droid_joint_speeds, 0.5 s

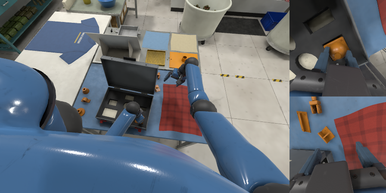R joints -15 43 43 20 -84 6, 641 10 137, -4 34 -94, 11 -93 -34, 94. L joints -13 -20 114 3 -88 -19, 321 149 56, 9 -7 -99, -53 -85 1, 45. Torso joints 781. Base. Camera 90 22 888, 44 16 -89, 34 -94 0

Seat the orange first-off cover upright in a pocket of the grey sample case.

[0.00, 0.00, 0.01, 0.00, 0.00, 0.00, 0.00, -0.07, 0.10, -0.12, -0.07, -0.11, 0.06, 0.60, 0.000, 0.000, 0.000, 0.000]
